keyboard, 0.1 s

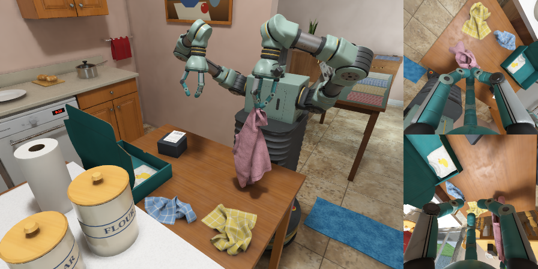R -36 338 935, -12 96 -25, 99 11 -9, 28, tips 0 -23 146, 18 12 147, -17 11 146. L 195 317 763, -16 97 -21, -78 -25 -57, 0, tips 0 8 147, 4 -6 148, -6 -5 147. Base. Camera 710, -1 50 87, 100 1 0

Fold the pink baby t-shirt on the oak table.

R> d1 f7 s1 k1 q4 z16 L> r1 z47
